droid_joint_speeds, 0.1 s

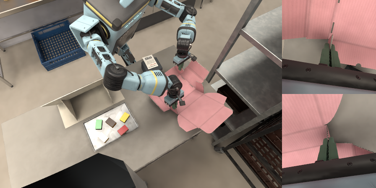R joints 125 30 -120 84 87 -61 72, 617 -218 79, 24 -8 -97, -29 -96 0, 2. L joints 94 24 -78 100 65 -92 56, 501 65 71, 14 -4 -99, -28 -96 0, 2. Torso joints 424. Base. Camera 708 -659 1010, -29 37 -88, 81 58 -2

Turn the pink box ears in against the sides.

[0.16, 0.08, -0.24, 0.77, -1.12, 0.08, 1.21, 1.00, 0.10, -0.35, 0.04, -0.80, 0.42, -0.28, -0.39, 1.00, 0.000, 0.000, 0.000, 0.00]
